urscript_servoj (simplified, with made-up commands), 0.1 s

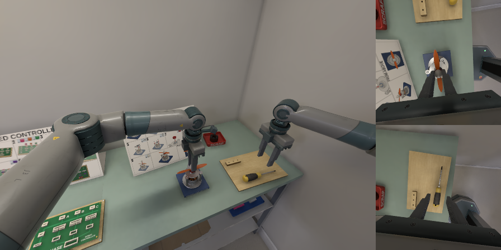R joints 73 71 -74 107 85 -91 -61, 533 -471 144, 0 0 -100, -100 -10 0, 52. L joints 88 -1 -96 81 -90 83 2, 577 -132 124, 0 0 -100, -99 -16 0, 23. Torso joints 774. Base. Camera 142 -21 667, 80 -17 -57, -20 -98 0
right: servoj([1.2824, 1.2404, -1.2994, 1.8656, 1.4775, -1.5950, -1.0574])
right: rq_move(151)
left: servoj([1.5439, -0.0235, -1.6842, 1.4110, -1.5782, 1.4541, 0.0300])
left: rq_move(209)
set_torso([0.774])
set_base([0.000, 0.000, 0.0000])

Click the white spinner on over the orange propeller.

right: servoj([1.2834, 1.2429, -1.2985, 1.8704, 1.4781, -1.5960, -1.0549])
left: servoj([1.5496, -0.0208, -1.6804, 1.4177, -1.5763, 1.4566, 0.0345])
left: rq_move(254)
set_base([0.000, 0.000, 0.0001])
